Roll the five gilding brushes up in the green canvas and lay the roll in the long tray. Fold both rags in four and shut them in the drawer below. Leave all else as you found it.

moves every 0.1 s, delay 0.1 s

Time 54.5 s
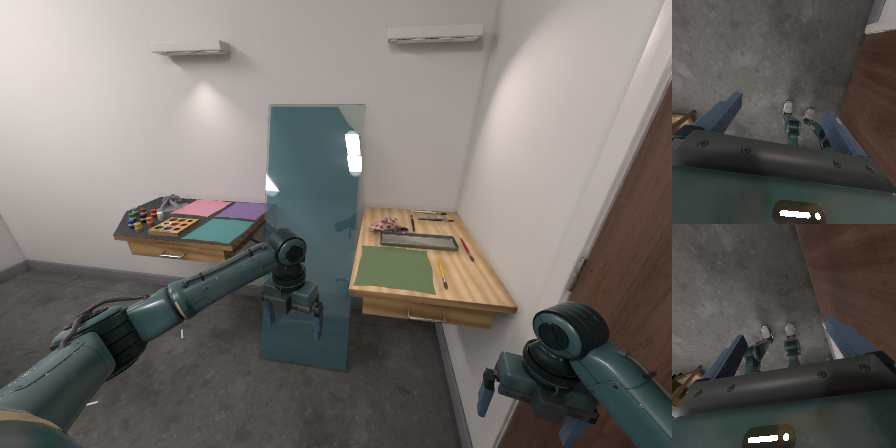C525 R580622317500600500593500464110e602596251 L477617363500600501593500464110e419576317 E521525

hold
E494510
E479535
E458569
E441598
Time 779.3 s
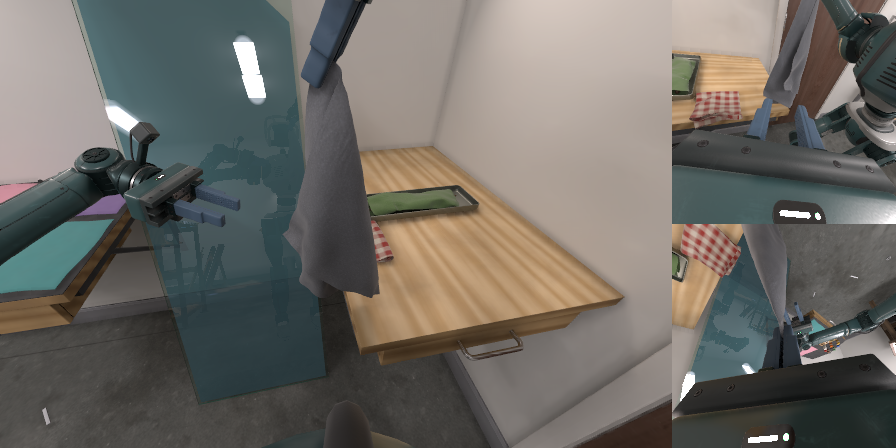C538 R497510323454587519461499408002e584502296 L461558335595520476476500403033e383558278 E502538

hold
hold
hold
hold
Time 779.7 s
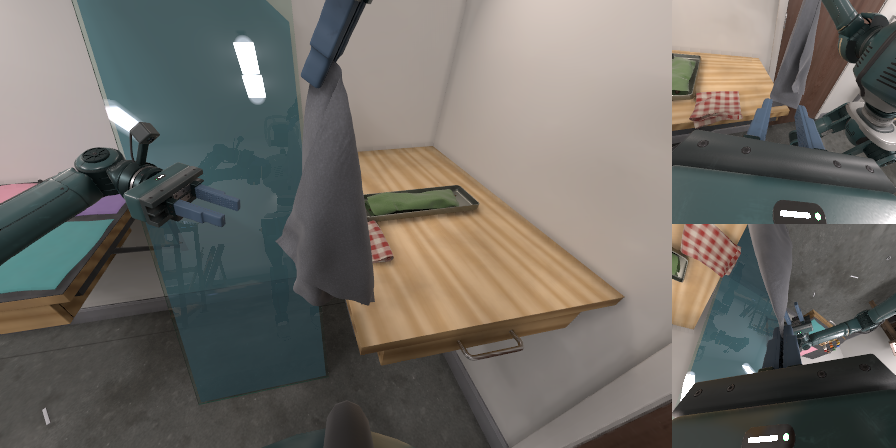C538 R497510323454587519461499408002e584502296 L461558335595520476476500403033e383558278 E502538

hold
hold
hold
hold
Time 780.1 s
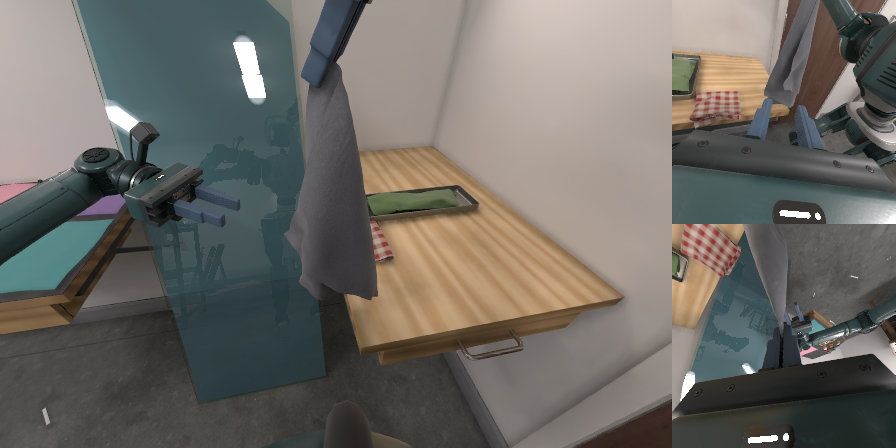C538 R497510323454587519461499408002e584502296 L461558335595520476476500403033e383558278 E502538

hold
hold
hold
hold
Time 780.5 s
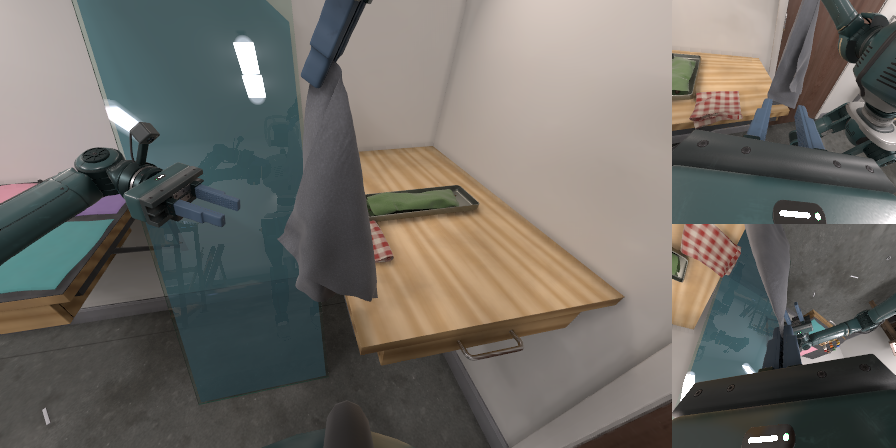C538 R497510323454587519461499408002e584502296 L461558335595520476476500403033e383558278 E502538

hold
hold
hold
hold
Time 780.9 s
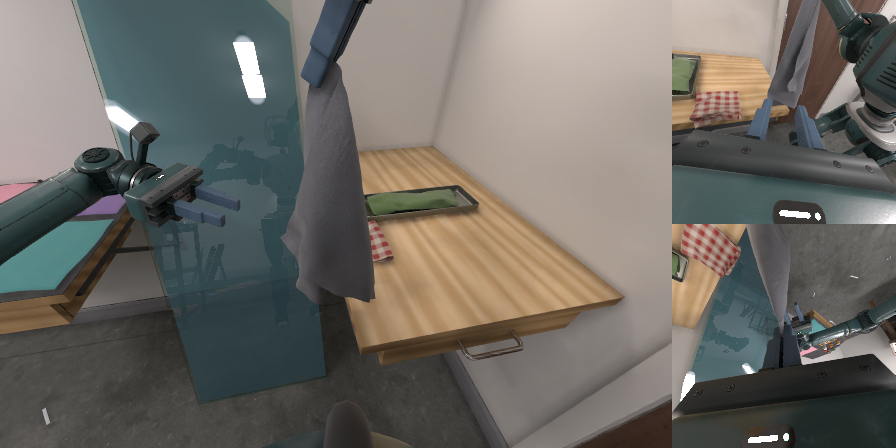C538 R497510323454587519461499408002e584502296 L461558335595520476476500403033e383558278 E502538

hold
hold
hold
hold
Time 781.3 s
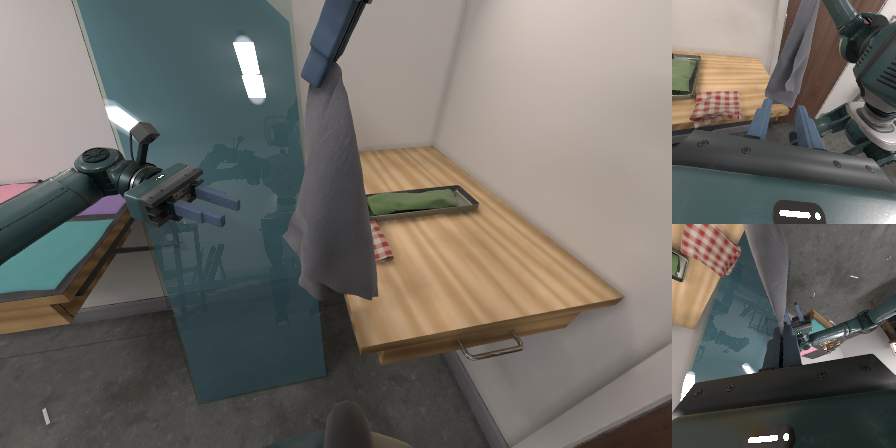C538 R497510323454587519461499408002e584502296 L461558335595520476476500403033e383558278 E502538

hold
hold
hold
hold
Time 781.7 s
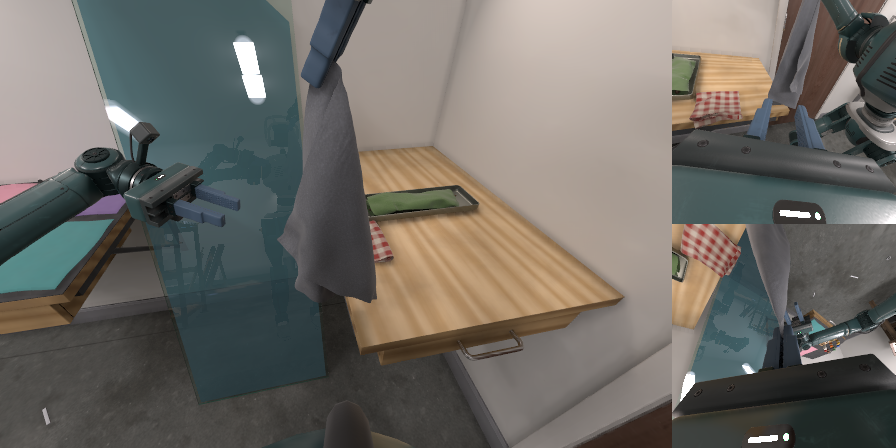C538 R497510323454587519461499408002e584502296 L461558335595520476476500403033e383558278 E502538

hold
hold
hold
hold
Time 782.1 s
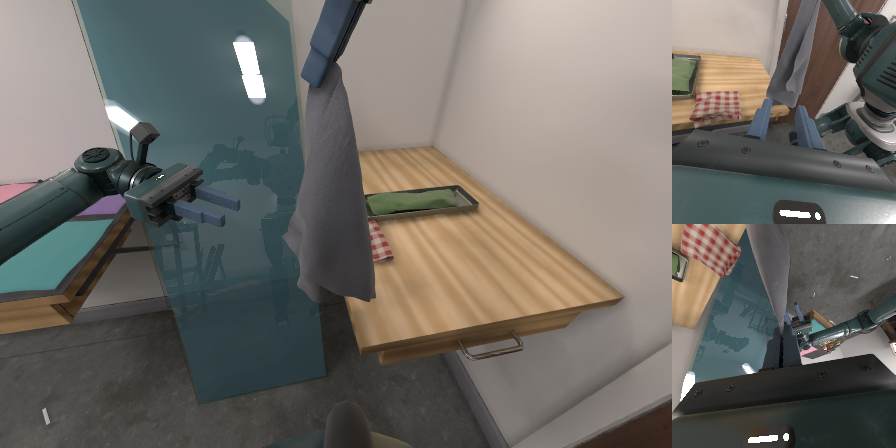C538 R497510323454587519461499408002e584502296 L461558335595520476476500403033e383558278 E502538

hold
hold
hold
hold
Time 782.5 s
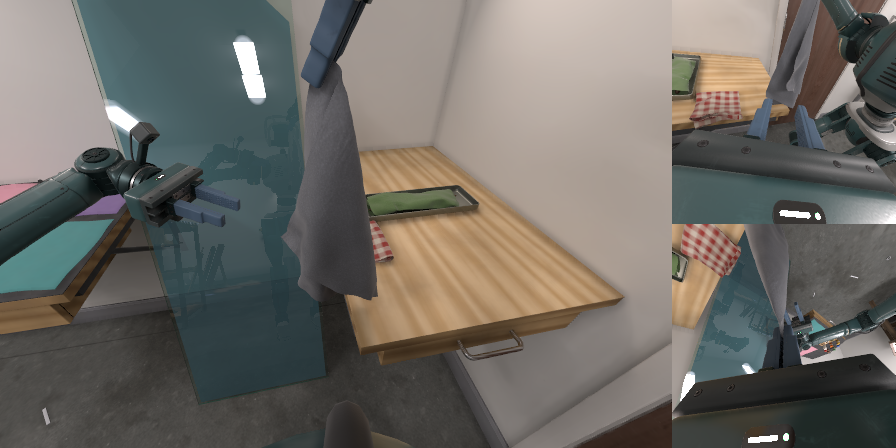C538 R497510323454587519461499408002e584502296 L461558335595520476476500403033e383558278 E502538

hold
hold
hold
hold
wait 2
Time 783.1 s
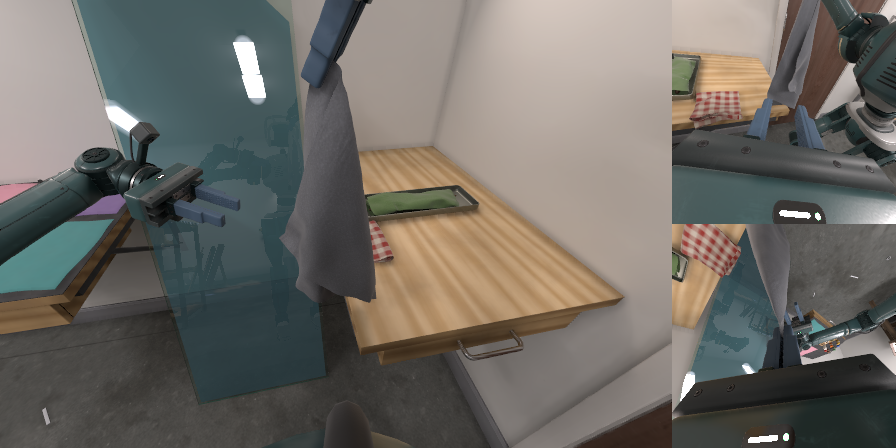C538 R497510323454587519461499408002e584502296 L461558335595520476476500403033e383558278 E502538

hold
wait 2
L503500498500501501500
L508500497500502502497
L513500495501504502500
